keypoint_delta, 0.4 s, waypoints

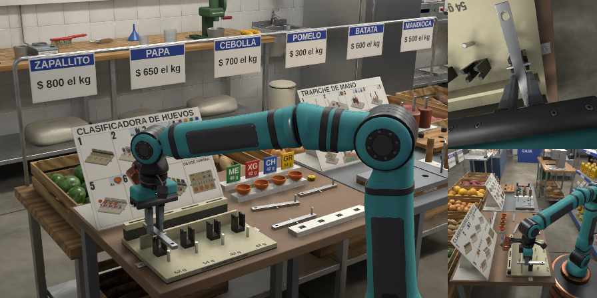R -174 690 1405, -1 100 0, -83 -1 -56, 15. Camera 767, 0 32 95, 100 0 0

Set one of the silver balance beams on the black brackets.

R501511500487499492512500509
